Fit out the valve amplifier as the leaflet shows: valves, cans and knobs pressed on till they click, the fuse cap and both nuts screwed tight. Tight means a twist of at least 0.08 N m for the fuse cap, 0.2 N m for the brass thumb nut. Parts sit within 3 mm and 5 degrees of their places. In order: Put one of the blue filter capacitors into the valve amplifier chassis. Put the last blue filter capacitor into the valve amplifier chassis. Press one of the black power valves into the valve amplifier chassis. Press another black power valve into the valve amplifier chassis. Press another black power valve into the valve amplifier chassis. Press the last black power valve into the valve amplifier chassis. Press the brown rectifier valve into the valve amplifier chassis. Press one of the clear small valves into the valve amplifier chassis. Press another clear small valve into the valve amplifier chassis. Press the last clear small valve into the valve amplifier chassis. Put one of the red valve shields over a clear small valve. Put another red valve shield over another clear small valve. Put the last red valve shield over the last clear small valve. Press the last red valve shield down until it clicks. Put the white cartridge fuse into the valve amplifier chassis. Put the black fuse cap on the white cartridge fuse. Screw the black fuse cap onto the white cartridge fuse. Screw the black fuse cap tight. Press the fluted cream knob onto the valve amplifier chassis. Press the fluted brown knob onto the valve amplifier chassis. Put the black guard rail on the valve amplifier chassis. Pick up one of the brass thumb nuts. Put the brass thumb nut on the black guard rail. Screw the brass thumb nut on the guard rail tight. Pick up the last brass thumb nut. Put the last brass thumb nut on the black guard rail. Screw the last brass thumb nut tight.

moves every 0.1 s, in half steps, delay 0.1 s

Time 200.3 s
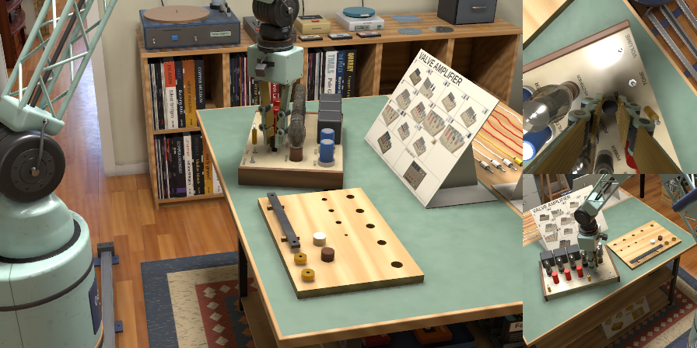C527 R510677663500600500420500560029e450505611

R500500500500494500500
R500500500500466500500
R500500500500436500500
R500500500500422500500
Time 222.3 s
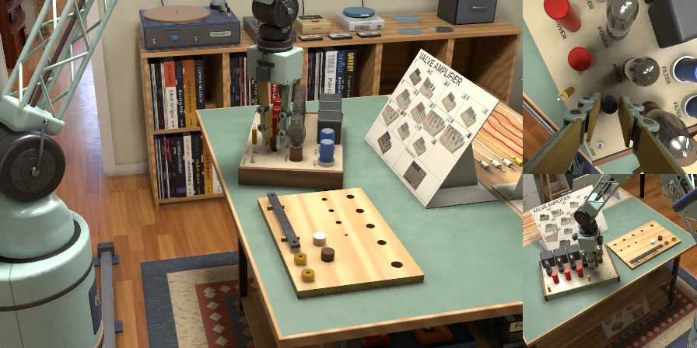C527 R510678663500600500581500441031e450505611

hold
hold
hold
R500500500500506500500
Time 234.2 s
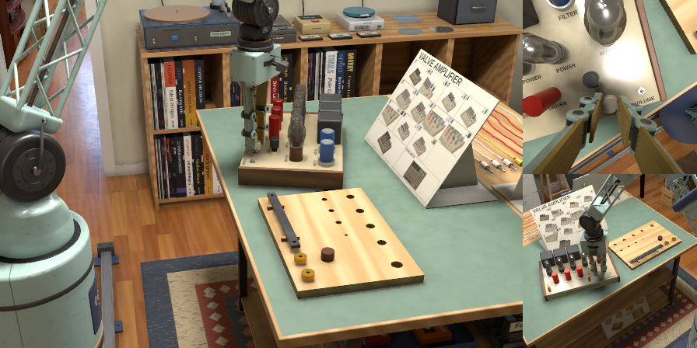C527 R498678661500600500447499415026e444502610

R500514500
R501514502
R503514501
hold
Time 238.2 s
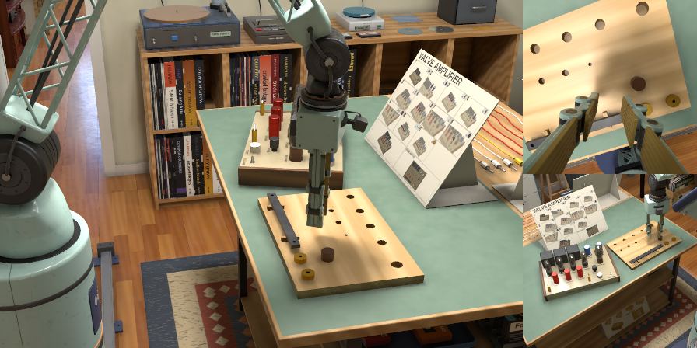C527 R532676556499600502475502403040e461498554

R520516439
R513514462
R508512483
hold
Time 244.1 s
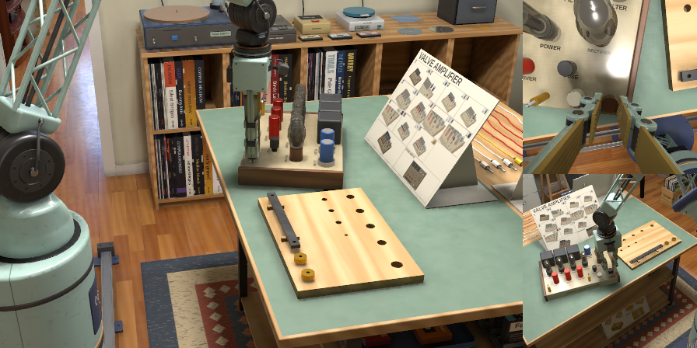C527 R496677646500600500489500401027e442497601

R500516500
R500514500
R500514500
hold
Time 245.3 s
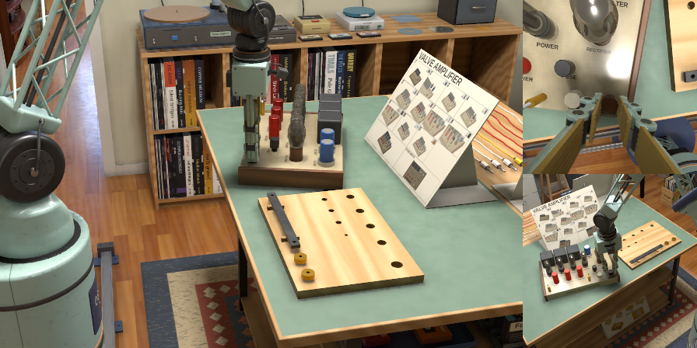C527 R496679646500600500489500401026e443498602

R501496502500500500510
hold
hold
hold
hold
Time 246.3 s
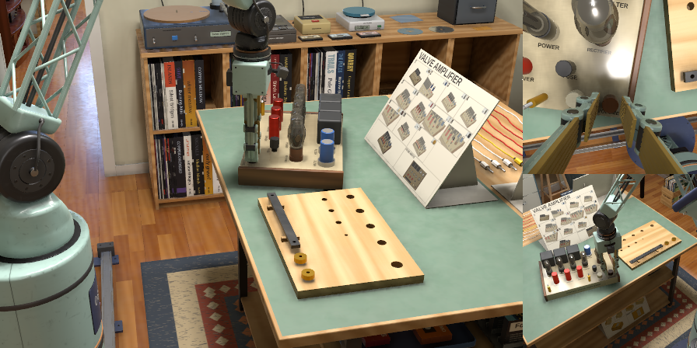C527 R496678646500600500489500401037e442498602

R501474494
R504466488
R508470476500492500500
R510484460500480500500
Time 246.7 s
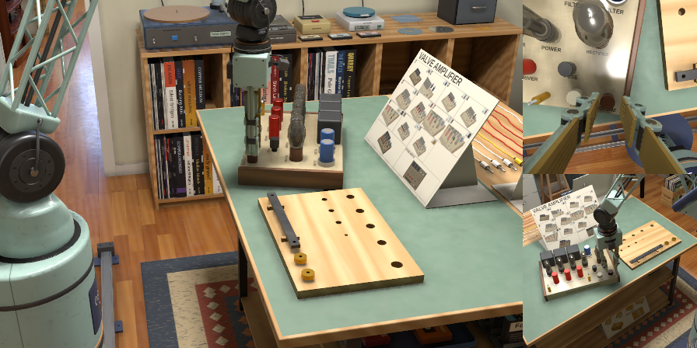C527 R497671643500600500492500400037e439495597

R513498451500472500500
R513500455500466500500
R511500462498464501500
R509502463497464499500
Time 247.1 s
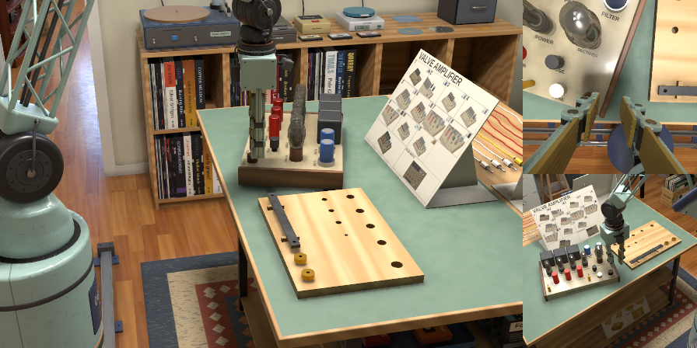C527 R499671634500600501516501401037e440493592

R509504463497464499500
R509502463497464499500
R512504463497464499500
R509502463499464498500
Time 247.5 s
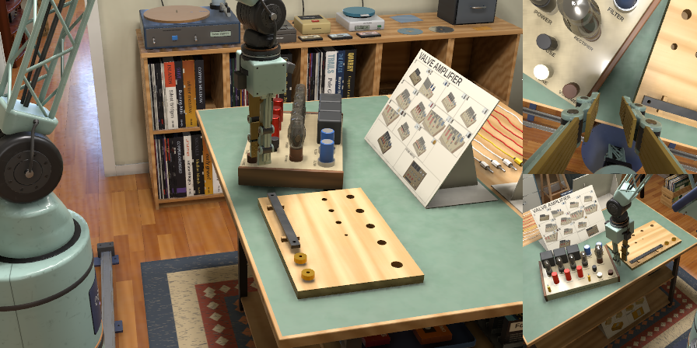C527 R501672626500600501542501409037e441493588

R509504463499464498500
R509504463497464499500
R510504465497464499497
R512504463497464499500
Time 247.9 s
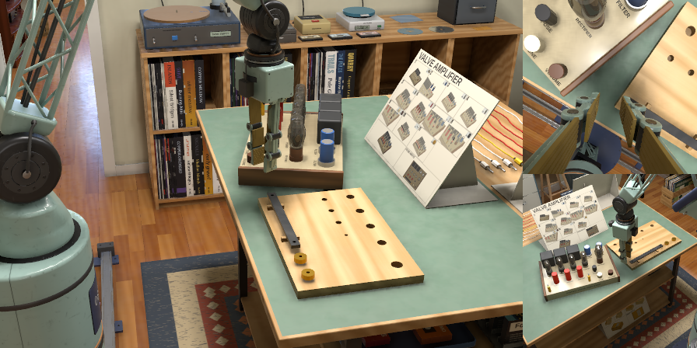C527 R503673618500600501565501424037e442493585

R511504462499464498500
R509506463500464500496
R509504463497464499500
R510504465497464499500
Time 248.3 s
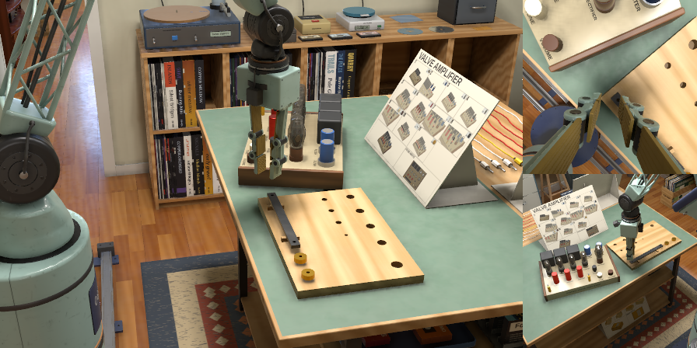C527 R505674611500600501582501442032e443493582

R509504463497464499500
R511506462499464498500
R510506465499464498500
R509504463497464499500
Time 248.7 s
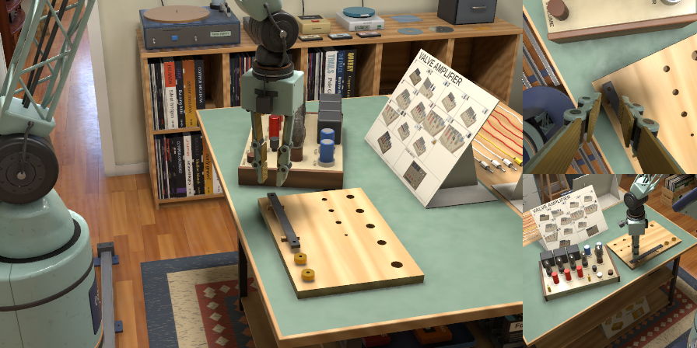C527 R508675602500600501596500470032e446493577

R509506463497464499500
R509506463497464499500
R510506465499464498500
R510506465499464498500
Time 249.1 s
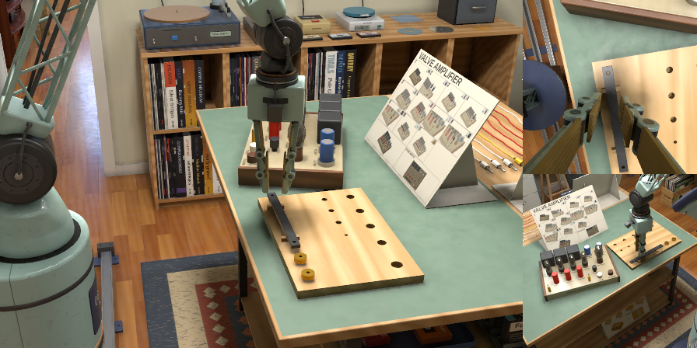C527 R509676595500600501600500494032e447493574

R511508459497466499500
R514512452497470499500
R512514453497480499500
R508514466
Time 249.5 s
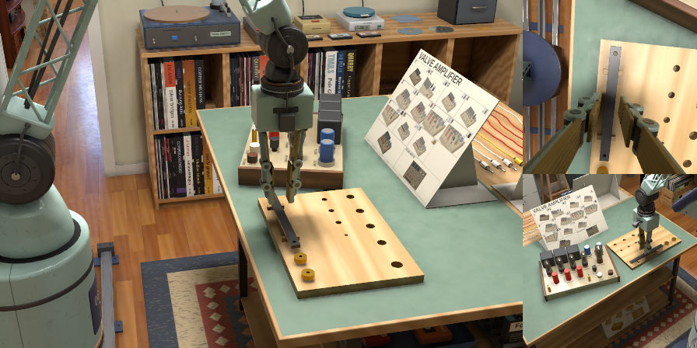C527 R512678584500600501598500520032e451494569

R503510483497498499500
R501506494
hold
hold
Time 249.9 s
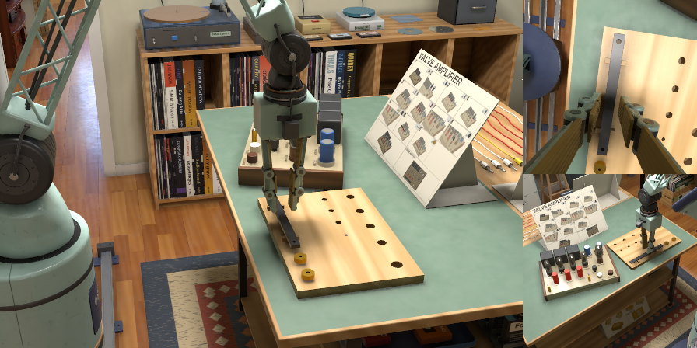C527 R513680582500600500598500521032e453495569

hold
R500510500
R500522500
R503532501
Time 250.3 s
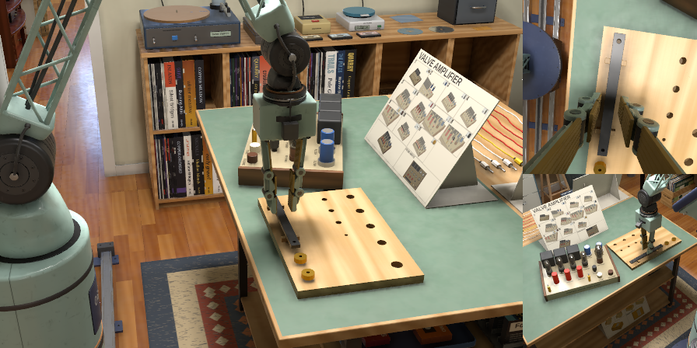C527 R513681582500600500598500521032e453495569

R501532502
R500524500
R500516500
R500508500
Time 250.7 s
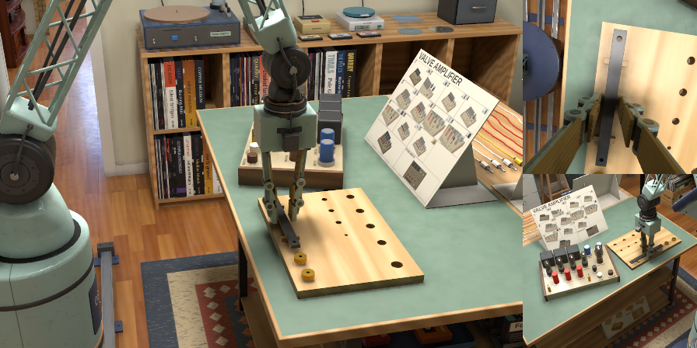C527 R513688582500600499598500521032e460499571

hold
hold
R500500500502500499468
hold
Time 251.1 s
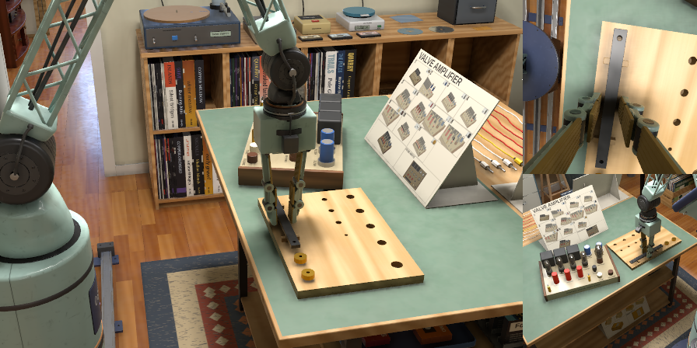C527 R513688582500600500598500521032e460499570

hold
hold
hold
hold
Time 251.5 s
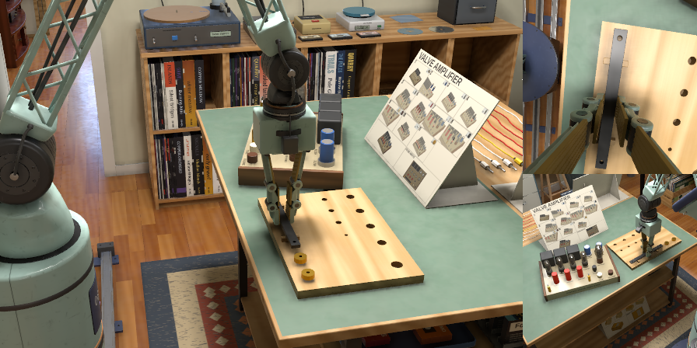C527 R513688582500600500598500521019e460499570

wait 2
R500490500
R500476500
R500454507
R499438517
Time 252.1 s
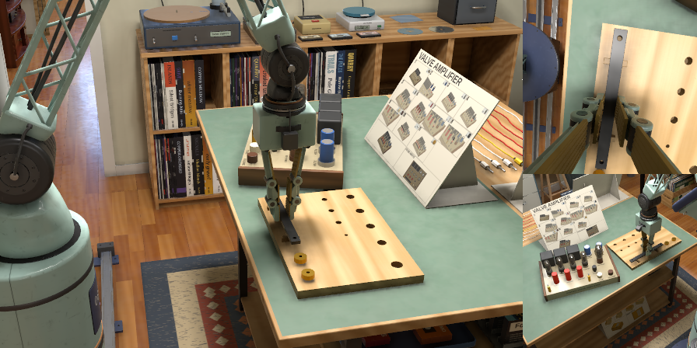C527 R513683583501600500598499521019e455496569

R497424538498502501500
R493424558499504503500
R491436580499506503500
R489452591501508502500
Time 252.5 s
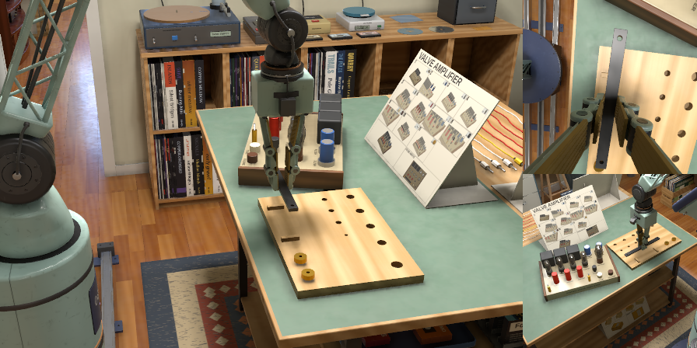C527 R512669592501600499598499518019e444491571

R488466601504508502500
R488476604504508502500
R490484608504508502500
R488490609506508501500
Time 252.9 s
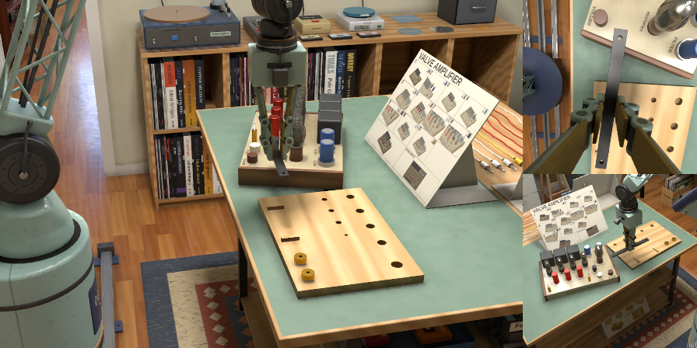C527 R510661616501600498599500511019e438490581

R487494607506508501500
R487496607506508501500
R488496609504510502500
R487496607504510502500
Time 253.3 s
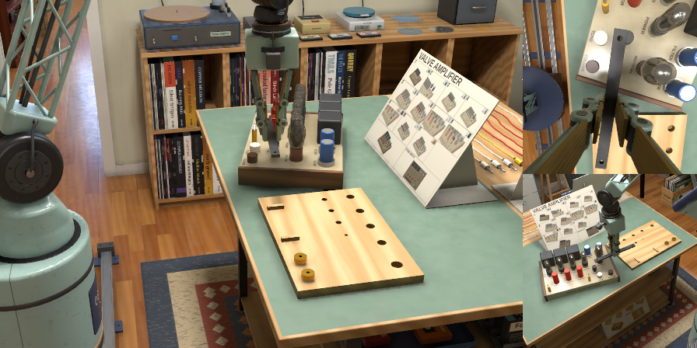C527 R507660639501600498600500504019e438493592

R488496609506508501500
R488498609506508501500
R486496610506508501500
R488498609506508501500
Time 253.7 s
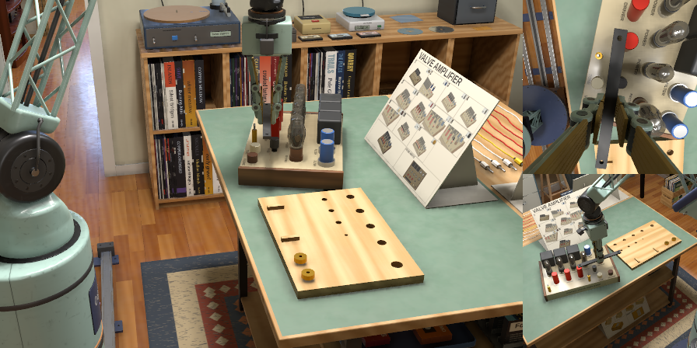C527 R504659662500600498600500498019e438497604

R487498607504508499500
R487500607503508501500
R488504609503508501500
R489510606503508501500
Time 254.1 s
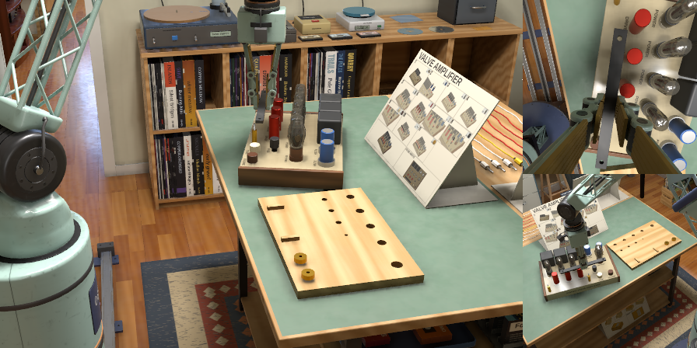C527 R502658685500600498600500492019e439502616

R490516593
R492522575
R495524547
R497522524
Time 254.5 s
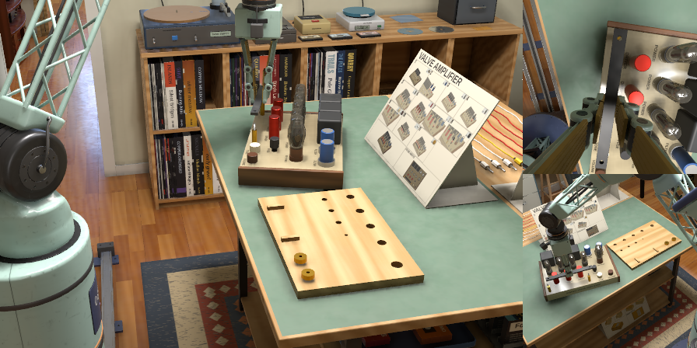C527 R500661700500600498599500490019e440507626

hold
R500506500
R500502500503500501500
hold
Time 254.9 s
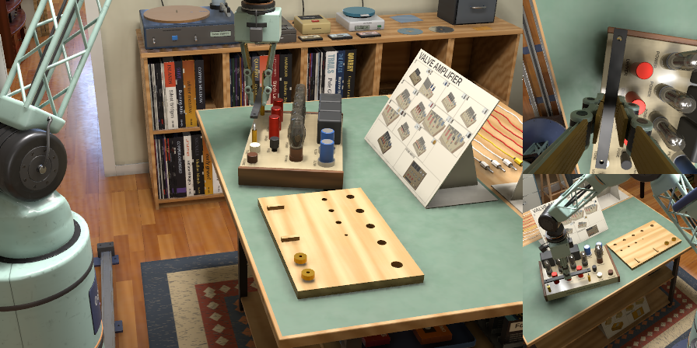C527 R500664701500600500599500490019e441509627

R500500500
hold
R500508500
R501516502
R501520502
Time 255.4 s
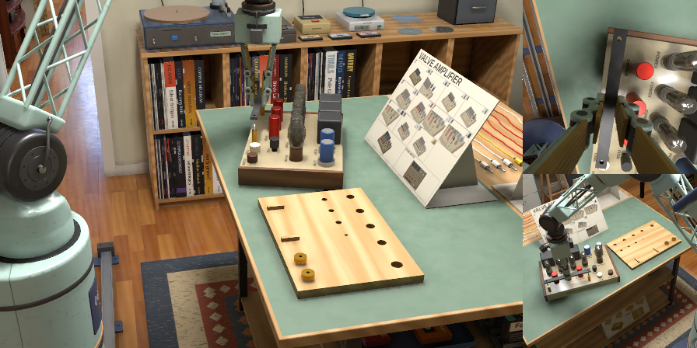C527 R500666702500600500599500490019e442509628

R500520500
R500518500
R500516500
R500516500
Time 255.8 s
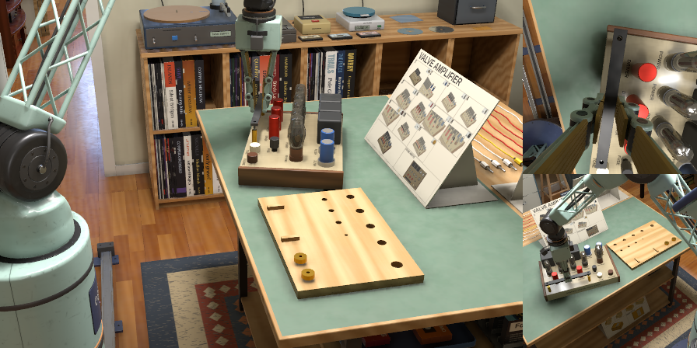C527 R500670702500600500599500490019e443511630

R500516500
R500514500
R500510500
R500506500
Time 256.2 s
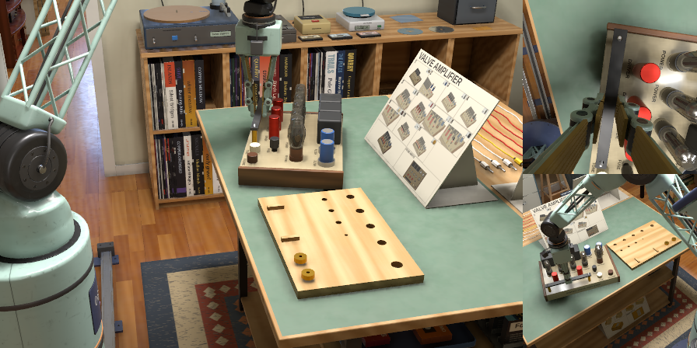C527 R500673702500600500599500490019e444512631

hold
hold
R500502500500500500510
R500502500500500500508
hold
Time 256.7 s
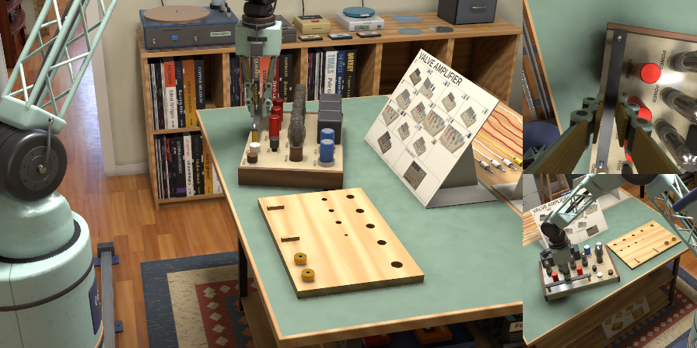C527 R500673702500600500599500490020e444512631

hold
R501494502
R500484500
R502462499
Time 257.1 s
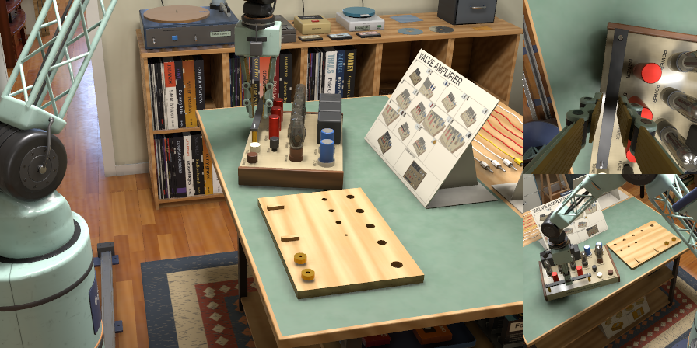C527 R500673702500600500599500490027e444512631

R502440496
R503434479
R506440451
R510456421498496501500
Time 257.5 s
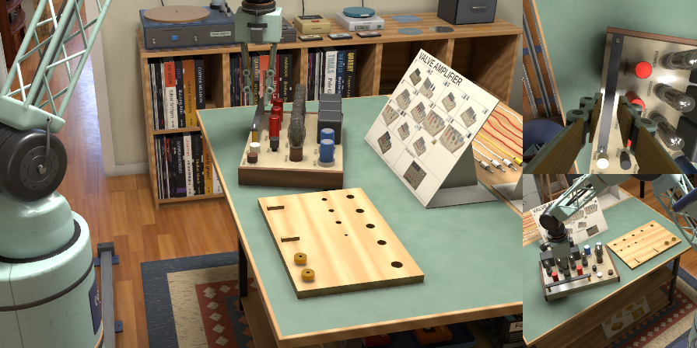C527 R500660699500600500599500490027e440505622

R514472402498492501500
R515486392498490501500
R514496387498488501500
R516502386497488499500
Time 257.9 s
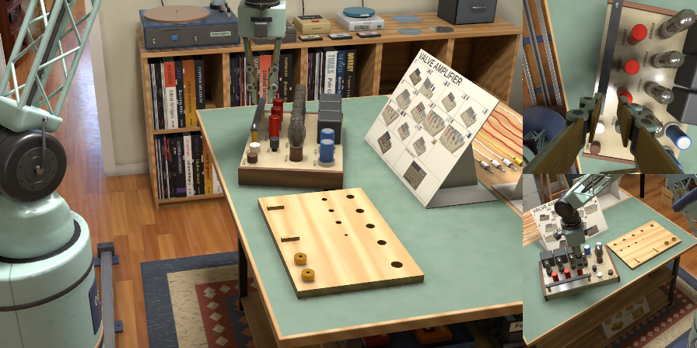C527 R503655677500600501600500496027e437498607

R516506386496488501500
R516508386496488501500
R516510386496486501500
R514510387496486501500
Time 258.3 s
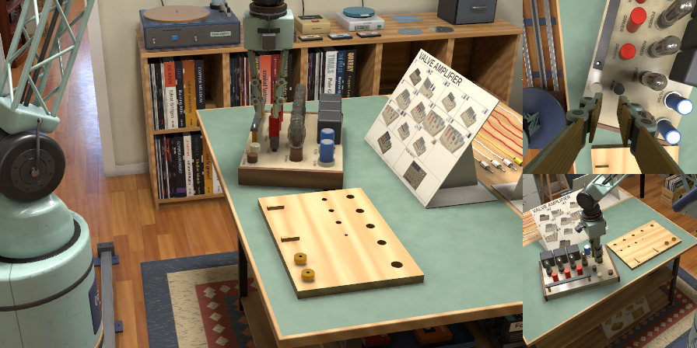C527 R506656656500600502600500504027e437494598

R514512387494488499500
R516512386494488499512
R516510386494488499500
R517510388494486499500
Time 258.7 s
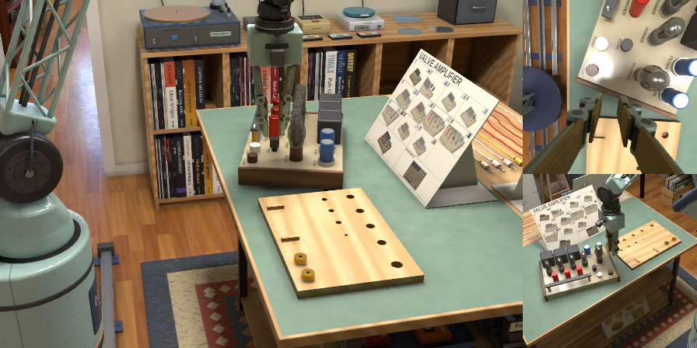C527 R510658629500600502599500515031e437491584

R514510387494486499500
R514510387494488499500
R516510386494488499500
R517512388494488499500
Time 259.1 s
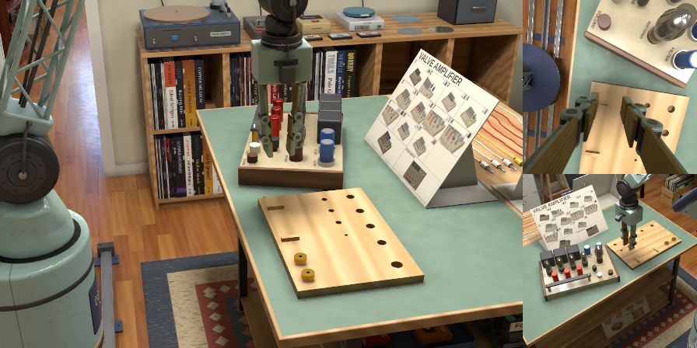C527 R512660608500600502597500524039e438489576

R517510388494488499500
R514510387494486499500
R514514387494486499500
R516516386494488499500
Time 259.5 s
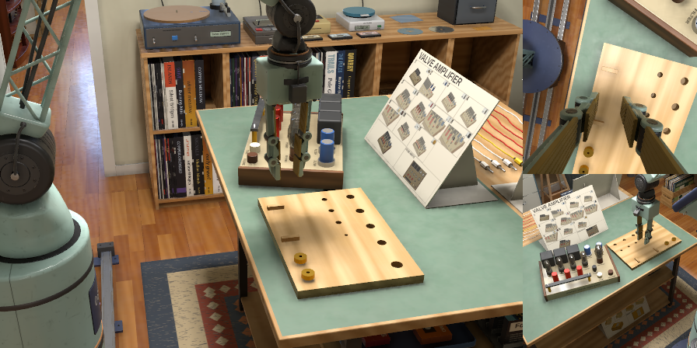C527 R516662581500600503594499534039e440489563

R517520388493488500500
R515528389493488500500
R516538394494490499500
R513548407494492499500
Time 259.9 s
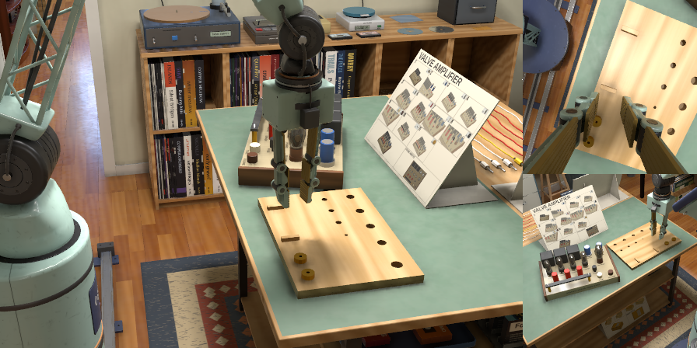C527 R519667558499600503590499543039e447491553

R509560430
R505556456
R503542479
R501524494
